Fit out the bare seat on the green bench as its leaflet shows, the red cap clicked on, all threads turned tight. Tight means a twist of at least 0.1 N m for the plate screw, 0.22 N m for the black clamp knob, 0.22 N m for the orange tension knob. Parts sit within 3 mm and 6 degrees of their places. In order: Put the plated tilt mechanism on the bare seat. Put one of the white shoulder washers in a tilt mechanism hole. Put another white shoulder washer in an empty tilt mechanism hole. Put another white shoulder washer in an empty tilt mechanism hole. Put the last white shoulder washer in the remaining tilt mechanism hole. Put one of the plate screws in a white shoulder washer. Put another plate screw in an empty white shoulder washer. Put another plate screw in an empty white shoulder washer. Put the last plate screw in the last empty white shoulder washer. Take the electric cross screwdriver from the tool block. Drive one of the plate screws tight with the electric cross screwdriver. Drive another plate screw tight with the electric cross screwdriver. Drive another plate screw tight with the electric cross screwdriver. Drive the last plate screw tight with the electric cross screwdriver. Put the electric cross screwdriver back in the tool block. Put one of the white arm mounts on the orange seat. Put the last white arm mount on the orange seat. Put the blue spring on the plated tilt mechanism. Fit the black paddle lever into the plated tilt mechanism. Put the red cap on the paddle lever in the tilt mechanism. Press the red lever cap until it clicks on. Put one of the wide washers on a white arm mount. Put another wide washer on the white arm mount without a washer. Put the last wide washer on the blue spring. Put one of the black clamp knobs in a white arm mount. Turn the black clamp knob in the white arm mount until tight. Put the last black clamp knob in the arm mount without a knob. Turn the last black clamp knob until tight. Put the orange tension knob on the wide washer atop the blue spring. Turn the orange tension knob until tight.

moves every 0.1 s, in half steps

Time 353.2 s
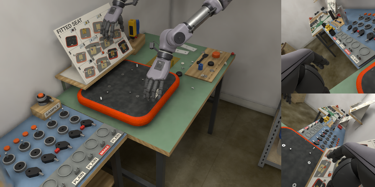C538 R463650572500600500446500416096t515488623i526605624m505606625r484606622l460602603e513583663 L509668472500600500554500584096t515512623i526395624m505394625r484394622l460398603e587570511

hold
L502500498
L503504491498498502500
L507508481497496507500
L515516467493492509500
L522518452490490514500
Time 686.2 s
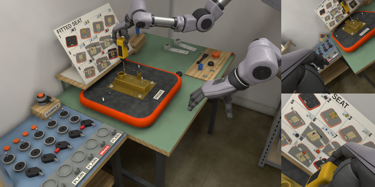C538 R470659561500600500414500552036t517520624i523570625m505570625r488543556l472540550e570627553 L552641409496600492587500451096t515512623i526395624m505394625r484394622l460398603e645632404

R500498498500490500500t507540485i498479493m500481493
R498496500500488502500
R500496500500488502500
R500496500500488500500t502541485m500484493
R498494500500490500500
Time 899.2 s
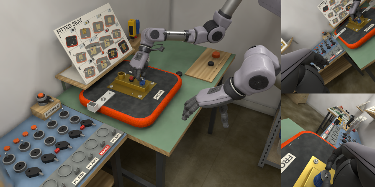C538 R494692528499600497445497416011t516527609i522561610m505544569r488541560l473538555e586643555 L546641398496600492587500451096t515512623i526395624m505394625r484394622l460398603e639632394

hold
Rt500498500i500502500
Rt500496500i501506500m500500502r500499502l500500502
Rt500494500i501509500m500500504r500499504l500499503
Rt500496500m500500504r500499504l500499503
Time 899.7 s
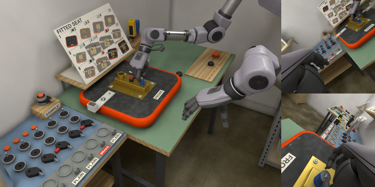C538 R494692528499600497445497416018t516522608i523567610m505543571r489540562l473538557e586643555 L546641398496600492587500451096t515512623i526395624m505394625r484394622l460398603e639632394

Rt500499500m500500503r500500503
Rm500500502r500500502l500500501
R500494502l500500501
R505478503
R515462514500496500500
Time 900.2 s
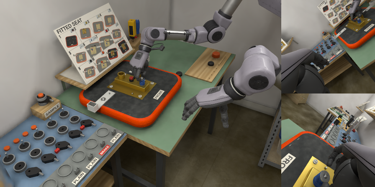C538 R495690528499600497445497417021t516521608i523571610m505543574r489540566l473537559e587643555 L546641398496600492587500451096t515512623i526395624m505394625r484394622l460398603e639632394

R539458536500492500500
R563466556500488498500
R577474570500484498500
R579482572500484498500
R582490573502484498500
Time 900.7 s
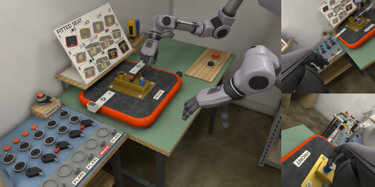C538 R511682542499600498455497411021t516521608i523571610m505543574r489540566l473537559e599645574 L546641398496600493587500451096t515512623i526395624m505394625r484394622l460398603e639632394

R579498572502484498500
R572508565500484498500
R560518555500486498500
R541526536
R521526519498496500500
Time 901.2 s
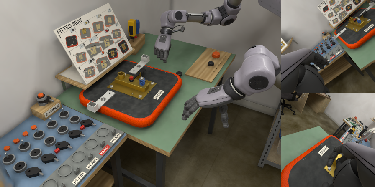C538 R528684557500600499466499406021t516521608i523571610m505543574r489540566l473537559e612639598 L546641399496600493587500451096t515512623i526395624m505394625r484394622l460398603e639632394

R509518507
hold
hold
hold
hold
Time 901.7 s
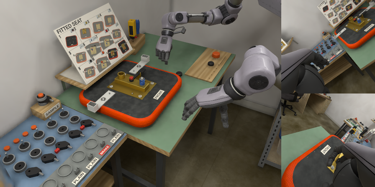C538 R529686558500600498467498406021t516521608i523571610m505543574r489540566l473537559e614638599 L546641398496600492587500451096t515512623i526395624m505394625r484394622l460398603e639632394

Rt500499502i500502503m500500502
Rt499492510i501511512m500503518
Rt499479515i502524515m500519539
Rt500472512i502527510m500552546
Rt501476505i502521502m500554532
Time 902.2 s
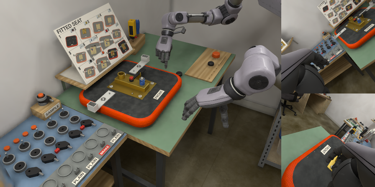C538 R529686558500600498467498406063t514502624i525596626m505563615r489540566l473537559e614638599 L546641398496600492587500451096t515512623i526395624m505394625r484394622l460398603e639632394

Rm500539512
Rt500495499m500519500
Rm500509499
hold
Rt500499500
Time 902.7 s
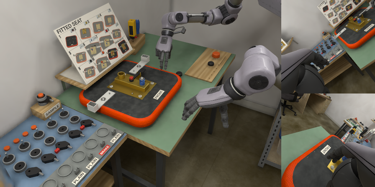C538 R529686558500600498467498406096t515488623i526604625m505606626r489540566l473537559e614638599 L546641398496600492587500451096t515512623i526395624m505394625r484394622l460398603e639632394

R500494500 L500494500
R500480500e498482500 L500480500e500482500
R500464500e498464498 L500464500e500464500
R498452502e498454500 L498452500e500454498
R500448500e499454504 L500448500e497452496
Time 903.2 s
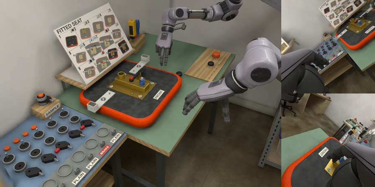C538 R529679558500600498467498406096t515488623i526604625m505606626r489540566l473537559e614632600 L546634398496600492587500451096t515512623i526395624m505394625r484394622l460398603e638625394

R500452500e498456502 L500452500e497454496
R500458500e498458500 L500458500e500458500
R500460502e498460498 L500460500e500460502
R500466502e499462496 L500464500e502462502
R500476500e501468492 L500476500e503468508
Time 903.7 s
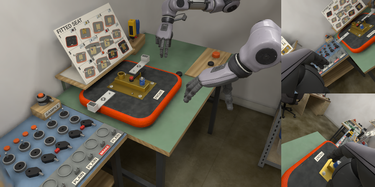C538 R529668558500600498467498406096t515488623i526604625m505606626r489540566l473537559e613621600 L546622398496600492587500451096t515512623i526395624m505394625r484394622l460398603e638614393

hold
hold
hold
hold
hold
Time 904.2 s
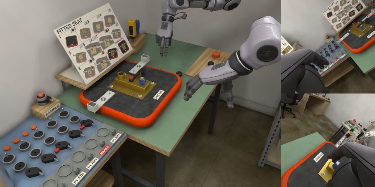C538 R529666558500600498467498406096t515488623i526604625m505606626r489540566l473537559e614618599 L546621398496600492587500451096t515512623i526395624m505394625r484394622l460398603e639612394

hold
B502501498
B508503492
B518506483
B529510472
